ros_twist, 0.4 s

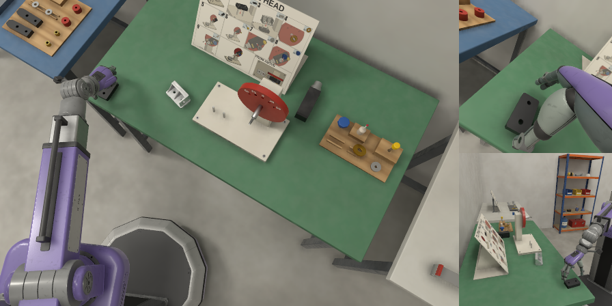R 712 105 57, 7 18 -98, 93 -36 0, 93, tips 15 -10 122, 24 103 119, 6 105 123, -8 31 78, -19 32 71. Base. Camera 181 -433 1201, 27 4 -96, 12 -99 -1

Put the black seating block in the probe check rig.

twist: {linear: {x: 0.003, y: 0.002, z: -0.077}, angular: {x: 0.00, y: 0.02, z: 0.00}}
gripper: {position: 0.091}
thumb: {thumb_x: 0.001, thumb_y: 0.006, thumb_z: 0.000}
index: {index_x: 0.000, index_y: -0.002, index_z: 0.003}
middle: {middle_x: 0.002, middle_y: -0.005, middle_z: 0.000}
ring: {ring_x: 0.001, ring_y: 0.000, ring_z: -0.004}
little: {little_x: 0.001, little_y: 0.000, little_z: 0.000}
cmd_vel: {linear: {x: 0.000, y: 0.000}, angular: {z: 0.000}}
